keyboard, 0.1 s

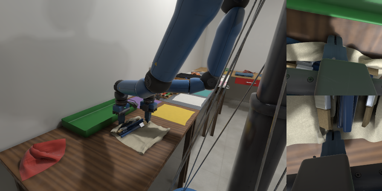R 46 442 834, 0 100 1, -84 -1 54, 2. L -108 442 781, 1 100 0, 54 0 84, 2. Base. Camera 456, 1 32 95, 100 -4 0

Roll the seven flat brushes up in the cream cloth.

R> z4 L> a3 w2 z4
